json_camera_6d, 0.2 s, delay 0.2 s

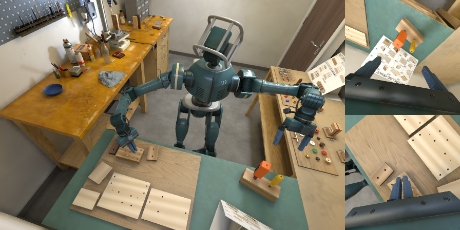R -213 195 940, 27 82 51, -63 55 -55, 6. L 518 135 756, -22 91 36, 98 21 5, 110. Base. Camera 978, 5 -67 -74
{"right": {"position": [-0.213, 0.195, 0.940], "rotation": [0.727, 0.177, -0.663, -0.632, 0.550, -0.546], "gripper": 0.006}, "left": {"position": [0.518, 0.135, 0.756], "rotation": [0.029, -0.364, 0.931, 0.976, 0.212, 0.053], "gripper": 0.110}, "base": [0.000, 0.000, 0.000]}

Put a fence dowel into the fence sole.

{"right": {"position": [-0.213, 0.195, 0.940], "rotation": [0.727, 0.177, -0.663, -0.632, 0.550, -0.546], "gripper": 0.000}, "left": {"position": [0.518, 0.136, 0.755], "rotation": [0.029, -0.365, 0.931, 0.976, 0.212, 0.052], "gripper": 0.110}, "base": [0.035, -0.053, 0.171]}
